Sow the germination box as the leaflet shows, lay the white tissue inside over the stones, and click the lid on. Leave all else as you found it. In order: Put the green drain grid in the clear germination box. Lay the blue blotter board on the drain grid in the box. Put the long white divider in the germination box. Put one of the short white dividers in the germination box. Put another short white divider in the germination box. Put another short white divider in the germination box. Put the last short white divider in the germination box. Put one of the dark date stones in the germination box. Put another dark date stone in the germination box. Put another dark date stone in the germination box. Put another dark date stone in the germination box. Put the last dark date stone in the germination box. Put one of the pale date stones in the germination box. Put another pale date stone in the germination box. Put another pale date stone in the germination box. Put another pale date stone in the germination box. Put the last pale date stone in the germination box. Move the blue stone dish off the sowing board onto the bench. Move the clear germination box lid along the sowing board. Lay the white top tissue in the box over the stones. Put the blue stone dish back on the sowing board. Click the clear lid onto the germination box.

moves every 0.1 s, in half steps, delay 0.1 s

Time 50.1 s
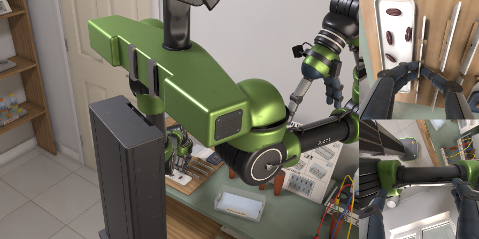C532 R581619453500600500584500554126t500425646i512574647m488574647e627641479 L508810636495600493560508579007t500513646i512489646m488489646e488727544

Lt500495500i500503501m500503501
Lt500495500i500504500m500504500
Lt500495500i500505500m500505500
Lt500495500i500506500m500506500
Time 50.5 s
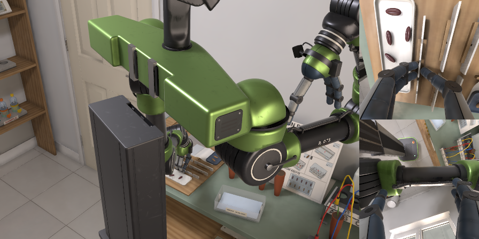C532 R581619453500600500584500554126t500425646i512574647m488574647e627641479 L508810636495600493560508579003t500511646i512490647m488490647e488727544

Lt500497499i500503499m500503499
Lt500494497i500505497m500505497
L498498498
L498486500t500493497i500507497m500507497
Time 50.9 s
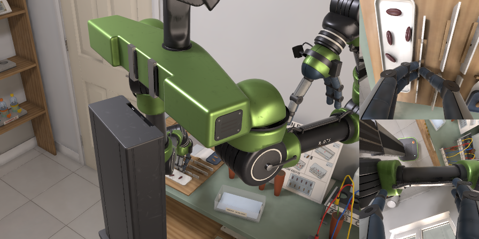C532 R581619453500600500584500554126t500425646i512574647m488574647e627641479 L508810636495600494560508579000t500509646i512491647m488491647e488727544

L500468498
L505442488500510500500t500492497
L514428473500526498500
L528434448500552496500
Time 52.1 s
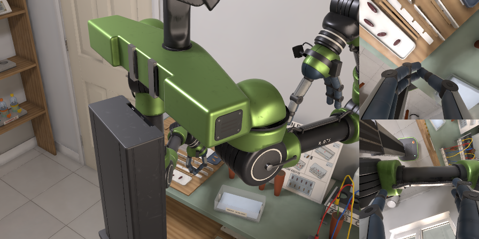C532 R581619453500600500584500554126t500425646i512574647m488574647e627641479 L524794610499600499600501495000t500504644i512495646m488495646e486728528

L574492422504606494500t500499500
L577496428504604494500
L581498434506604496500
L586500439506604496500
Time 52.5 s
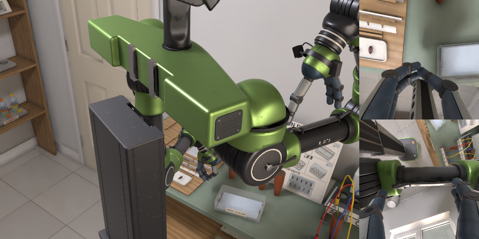C532 R582619453500600500584500554126t500425646i512574647m488574647e627641479 L536793597502600501580499440000t500505645i512495646m488495646e486728528

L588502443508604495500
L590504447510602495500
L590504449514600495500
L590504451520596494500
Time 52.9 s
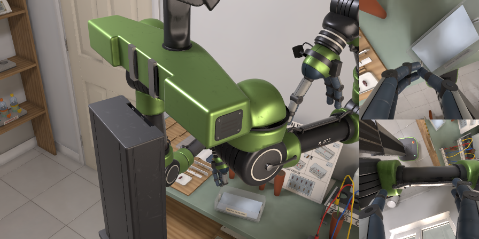C532 R582619453500600500584500554126t500425646i512574647m488574647e627641479 L551793588505600504532502405000t500505645i512495646m488495646e490728533

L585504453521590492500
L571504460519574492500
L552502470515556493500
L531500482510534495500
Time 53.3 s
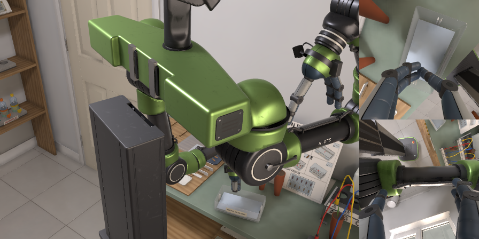C532 R582619453500600500584500554126t500425646i512574647m488574647e627641479 L565794580513599511481513403000t500505645i512495646m488495646e496727536

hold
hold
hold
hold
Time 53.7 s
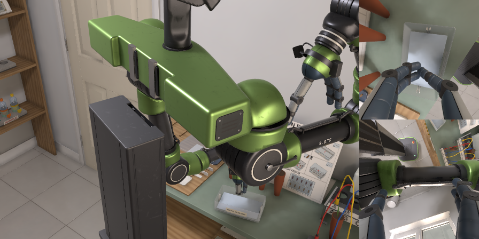C532 R582619453500600500584500554126t500425646i512574647m488574647e627641479 L569794578516598513467518407000t500505645i512495646m488495646e497727536

hold
L489498509498486498500
L476496522494468498500
L457494541490444497500
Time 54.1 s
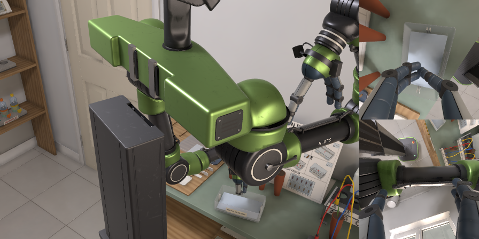C532 R582619453500600500584500554126t500425646i512574647m488574647e627641479 L569794579516598513468518407000t500505645i512495646m488495646e497727536

L442492557486424495500
L433490567483410493500
L427490572481404493500
L425492574482400495500
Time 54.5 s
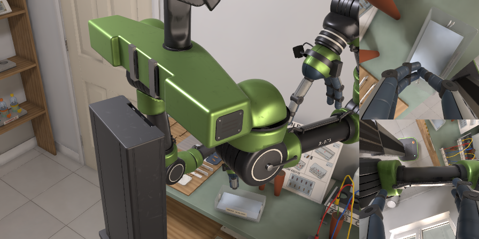C532 R582619453500600500584500554126t500425646i512574647m488574647e627641479 L560793588514598511513510401000t500505645i512495646m488495646e492728535

L425492574484400495500
L425494574486400497500
L425498574486400497500
L425502574486398499500
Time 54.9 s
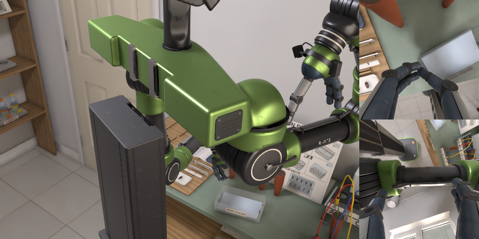C532 R581619453500600500584500554126t500425646i512574647m488574647e627641479 L549792599511599508559500419000t500505645i512495646m488495646e490728534

L425504574488398499500
L427508574490398501500
L427512574490398501500
L427516574490398501500
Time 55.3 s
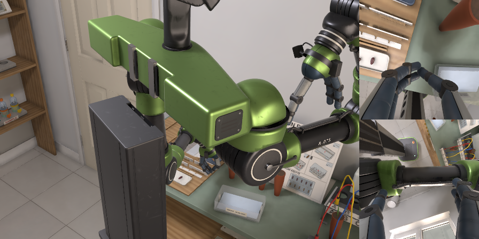C532 R581619453500600500584500554126t500425646i512574647m488574647e627641479 L537793612507600505594495466000t500505645i512495646m488495646e488728534

L425518574492400503500
L426520576494400502500
L428522576494400504500
L429522574496400504500
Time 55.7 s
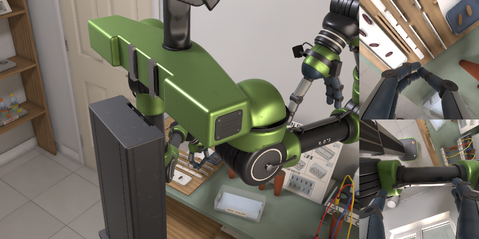C532 R581619453500600500584500554126t500425646i512574647m488574647e627641479 L525796624504600502597495523000t500505645i512495646m488495646e487728535

L433522567496406506500
L444518556498422504500
L457512543498442504500
L474508524500466504500
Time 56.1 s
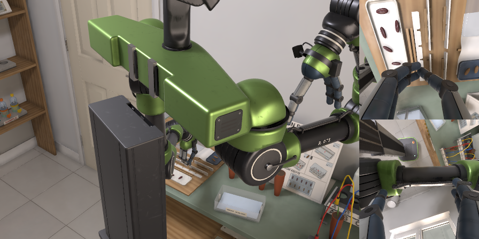C532 R581619453500600500584500554126t500425646i512574647m488574647e627641479 L514800636502600500571499570000t500505645i512495646m488495646e487728539

L489502511
hold
hold
hold
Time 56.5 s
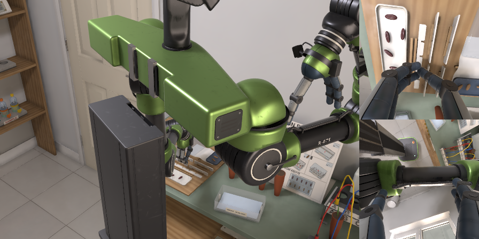C532 R581619453500600500584500554126t500425646i512574647m488574647e627641479 L511801639500600500560500580000t500505645i512495646m488495646e487727541

hold
hold
hold
L500498496
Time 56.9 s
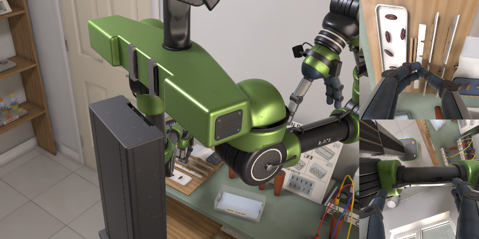C532 R581619453500600500584500554126t500425646i512574647m488574647e627641479 L511801639500600500560500580000t500505645i512495646m488495646e487727541

hold
hold
hold
L500522498
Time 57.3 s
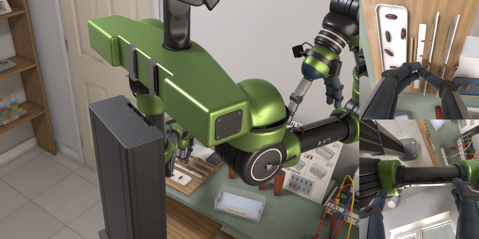C532 R581619453500600500584500554126t500425646i512574647m488574647e627641479 L511801639500600500560500580000t500505645i512495646m488495646e487727541

L500546498
L500560498
L500556498
L500538498
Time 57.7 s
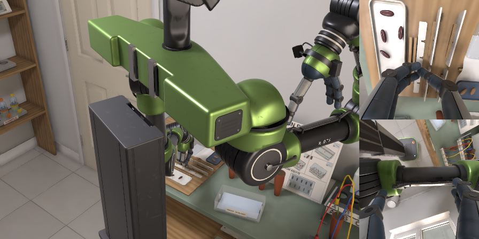C532 R581619453500600500584500554126t500425646i512574647m488574647e627641479 L511806639500600500560500580000t500505645i512495646m488495646e488727543

hold
hold
L498504496t500496499i500504499m500504499
Lt500496498
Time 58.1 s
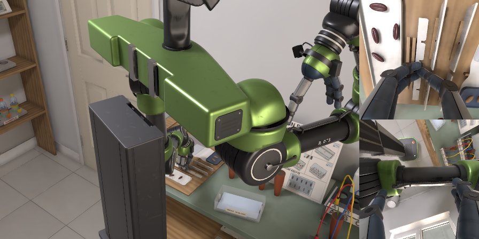C532 R581619453500600500584500554126t500425646i512574647m488574647e627641479 L511811639500600500560500580000t500504645i512495646m488495646e488727544

hold
L505504492t500496498i500504498
L517504483
L530502474
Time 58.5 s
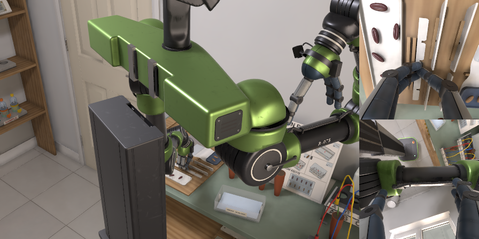C532 R581619453500600500584500554126t500425646i512574647m488574647e627641479 L511811639500600500560500580000t500504644i512496646m488496646e488727544

L538502467m500503499
L541502463
L541502463
L543502463
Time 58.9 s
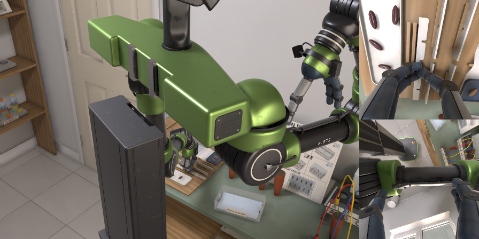C532 R581619453500600500584500554126t500425646i512574647m488574647e627641479 L517811635500600500560500580000t500504644i512496646m488496646e488727541

L543502463
L543502463
L541502465
L541502465
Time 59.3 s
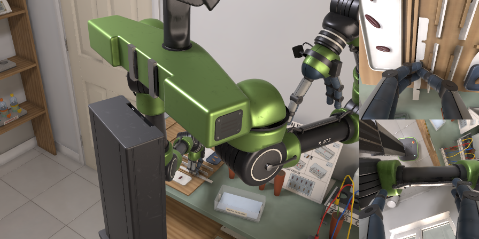C532 R581619453500600500584500554126t500425646i512574647m488574647e627641479 L524811629500600500560500580000t500504644i512496646m488496646e489728537

L540502467
L532502471
hold
L507496489
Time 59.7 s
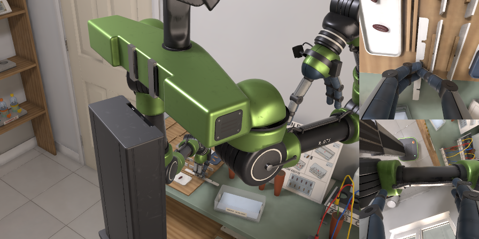C532 R582619453500600500584500554126t500425646i512574647m488574647e627641479 L531811624500600500560500580000t500504644i512496646m488496646e488728534

L502482494
L505468492
L515452487
L521452480
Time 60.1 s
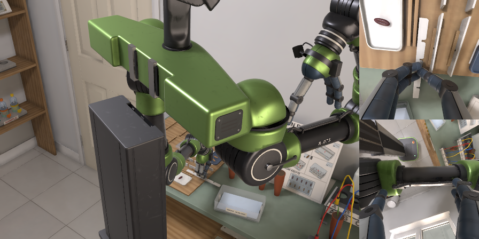C532 R582619453500600500584500554126t500425646i512574647m488574647e627641479 L532809623500600500560500580000t500504644i512496646m488496646e488728533

L523456480
L517468485
L509480489
Lt500498499i500502499m500502499
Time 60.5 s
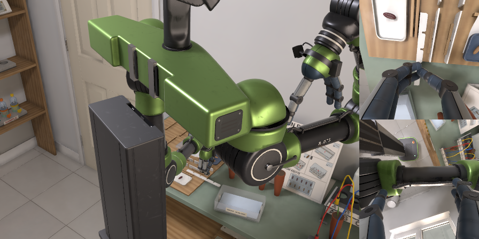C532 R581619453500600500584500554126t500425646i512574647m488574647e627641479 L536802621500600500560500580000t500504644i512496646m488496646e487728531

Lt500499500i500501500m500501500
hold
hold
hold
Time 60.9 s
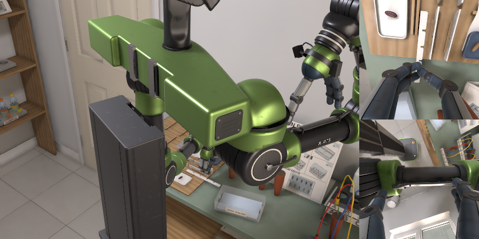C532 R582619453500600500584500554126t500425646i512574647m488574647e627641479 L536801620500600500560500580000t500505645i512496646m488496647e487728530

Lt500503500i500497500m500497500
Lt500512500i500489500m500489500
Lt500517500i500483500m500483500
Lt500515500
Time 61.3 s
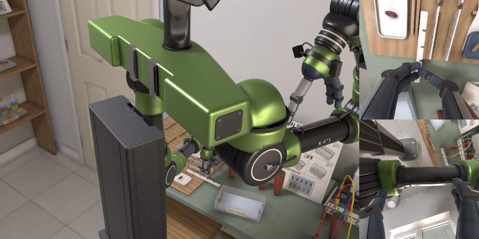C532 R582619453500600500584500554126t500425646i512574647m488574647e627641479 L536801620500600500560500580000t500508645i512493646m488493646e487728530

hold
hold
hold
L500502498
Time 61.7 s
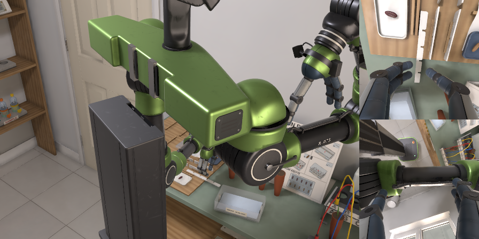C532 R582619453500600500584500554126t500425646i512574647m488574647e627641479 L536801620500600500560500580026t500522645i512479646m488479647e487728530

L504514496498500500500t500501501
L508530493496502502500
L513548489494502502500
L515558487494502504500
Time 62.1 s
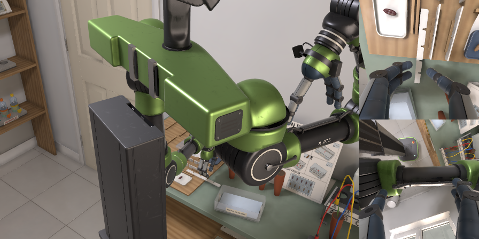C532 R581619453500600500584500554126t500425646i512574647m488574647e627641479 L537803620500600499560501580028t500523646i512478646m488478647e487728531

L513554489
L507544491
L502526496
L500512498
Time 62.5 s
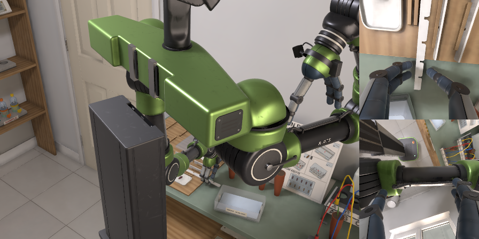C532 R582619453500600500584500554126t500425646i512574647m488574647e627641479 L539812618497600496561505579028t500524646i512478646m488478647e489728534

hold
hold
hold
hold
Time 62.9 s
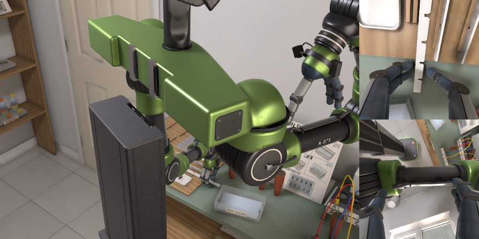C532 R581619453500600500584500554126t500425646i512574647m488574647e627641479 L539813618498600497561504579028t500523646i512478646m488478647e490728535

Lt500494500i500504500m500505500
hold
Li500504500m500505500
Lt500494500i500504500m500505500
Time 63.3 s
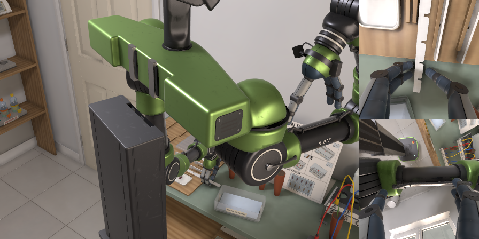C532 R582619453500600500584500554126t500425646i512574647m488574647e627641479 L539813618498600497561504579022t500520646i512481646m488481647e490728535

Lt500494500i500504500m500505500
Li500504500m500505500
Lt500499500i500505500m500501500
Lt500497499i500501500m500502499
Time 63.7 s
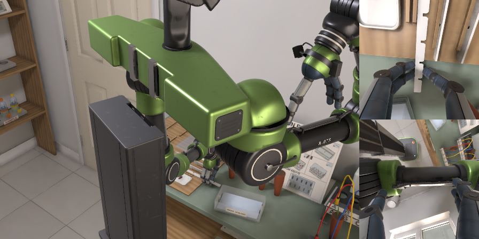C532 R582619453500600500584500554126t500425646i512574647m488574647e627641479 L539813618498600497561504579014t500515646i512484647m488485647e490728535

Lt500493497i500503498m500505498
Lt500490496i500505498m500508497
hold
Li500506498
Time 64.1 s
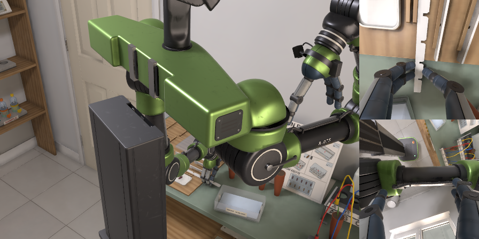C532 R582619453500600500584500554126t500425646i512574647m488574647e627641479 L539813618498600497561504579012t500514645i512485646m488485647e490728535

L498494498
L498484498
L498466500
L498446500
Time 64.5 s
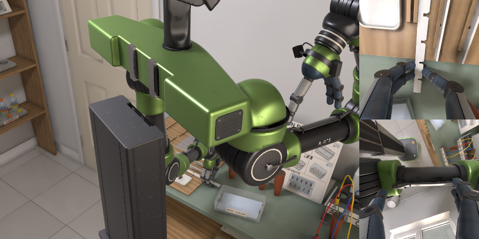C532 R582619453500600500584500554126t500425646i512574647m488574647e627641479 L539812618497600497561504579012t500514645i512485646m488485647e489728534

L498432500
L498426498
L498440498
L498462498
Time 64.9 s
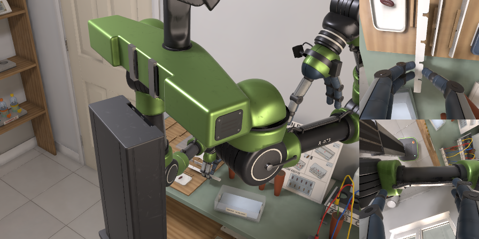C532 R581619453500600500584500554126t500425646i512574647m488574647e627641479 L539803618498600497561504579012t500514645i512485646m488486647e488728532

hold
hold
hold
hold
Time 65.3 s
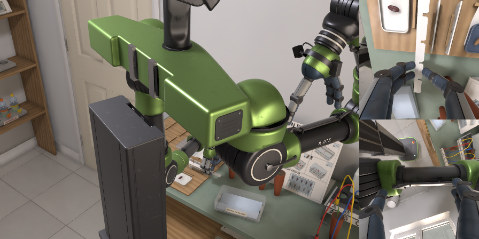C532 R582619453500600500584500554126t500425646i512574647m488574647e627641479 L539799618498600497561504579012t500514645i512485646m488486647e488728531

hold
L498492478500508500500
L497486456500520500500
L500480420500542498500
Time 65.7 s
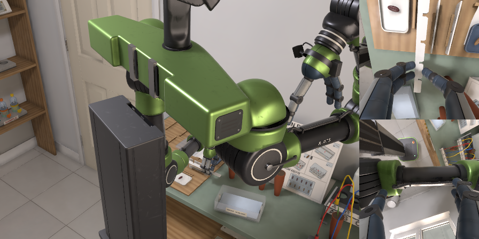C532 R582619453500600500584500554126t500425646i512574647m488574647e627641479 L539798617497600497561504579012t500514645i512485646m488486647e488728531

L506476393500562498500
L523478378500582498500
L541484377500596498500
L557492385500604498500
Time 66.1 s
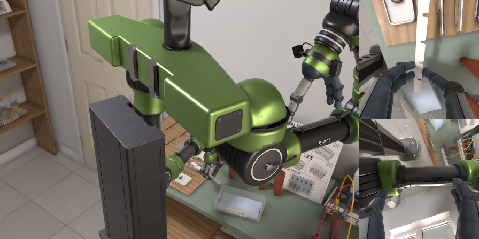C532 R581619453500600500584500554126t500425646i512574647m488574647e627641479 L541795600497600498586504551012t500514645i512485646m488486647e480728519

L568498394500606500500
L575502408498604500500
L574504418498600500500
L563504433496582500500
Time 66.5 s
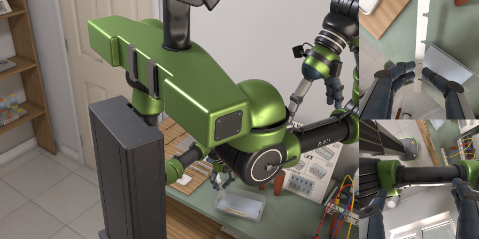C532 R582619453500600500584500554126t500425646i512574647m488574647e627641479 L552794583495600501600505494012t500514645i512485646m488486647e479728521

L548504450498562498500
L528502470498538498500
L513500485
L504500494498506500500
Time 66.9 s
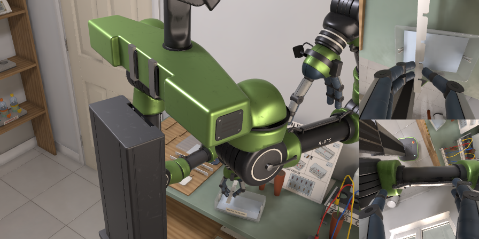C532 R582619453500600500584500554126t500425646i512574647m488574647e627641479 L560795576496600502593504462012t500514645i512485646m488486647e481728523

hold
hold
hold
hold
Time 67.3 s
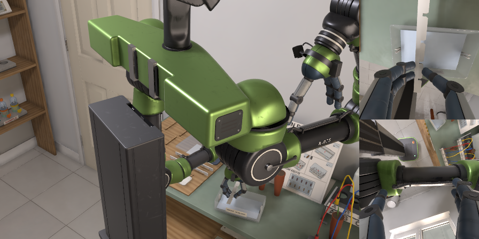C532 R581619453500600500584500554126t500425646i512574647m488574647e627641479 L560795575496600501591504460012t500514645i512485646m488486647e482728524

hold
L498498500
hold
hold
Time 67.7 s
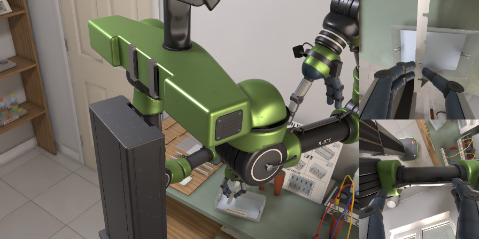C532 R582619453500600500584500554126t500425646i512574647m488574647e627641479 L560795575496600501592504460012t500514645i512485646m488486647e482728524

L498516500502500498500
L498532498504500498500
L498544498
L498542498
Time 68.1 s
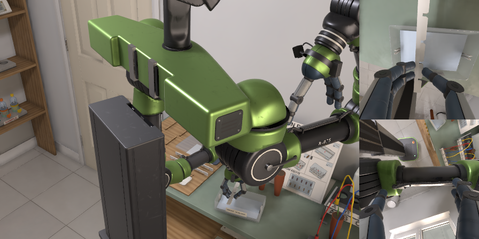C532 R582619453500600500584500554126t500425646i512574647m488574647e627641479 L560798575497600502592504460012t500514645i512485646m488486647e482728524

L498528498
Lt500493498i500507498m500509497
hold
hold
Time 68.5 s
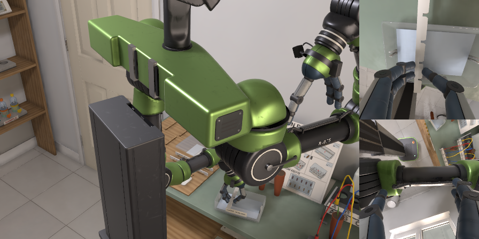C532 R582619453500600500584500554126t500425646i512574647m488574647e627641479 L560803575497600503592504460011t500514645i512485646m488486647e482728524

hold
Lt500496499i500503499m500504499
Lt500499500i500499500m500499500
Lt500501500i500498500m500498500
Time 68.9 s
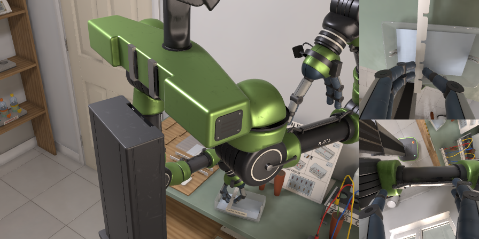C532 R582619453500600500584500554126t500425646i512574647m488574647e627641479 L560803575497600503592504460012t500515646i512485646m488486647e482728524

Lt500503500i500497500m500497500
Lt500504500i500496500m500496500
Lt500509500i500492500m500492500
Li500494500
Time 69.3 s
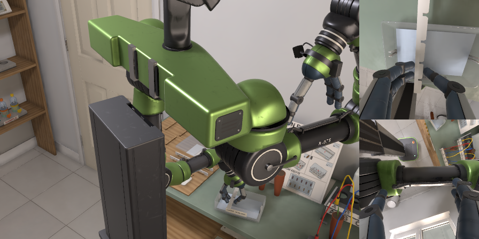C532 R582619453500600500584500554126t500425646i512574647m488574647e627641479 L560803575497600503592504460019t500518646i512482647m488482647e482728524

hold
hold
Li500499500
hold
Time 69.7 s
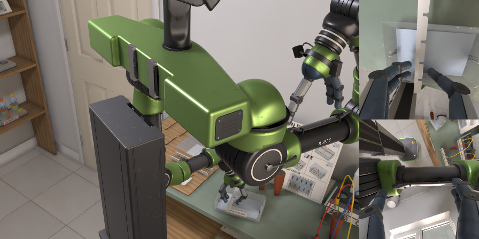C532 R582619453500600500584500554126t500425646i512574647m488574647e627641479 L560803575497600503592504460031t500525646i512477647m488477647e482728524

hold
L498494500
L498488500
L498474500
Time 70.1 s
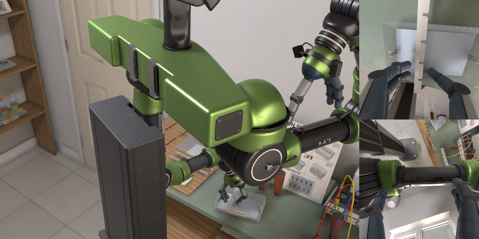C532 R582619453500600500584500554126t500425646i512574647m488574647e627641479 L560803575497600503592504460032t500525646i512476647m488476647e482728524

L498460498
L498452498
L498454498
L498464498
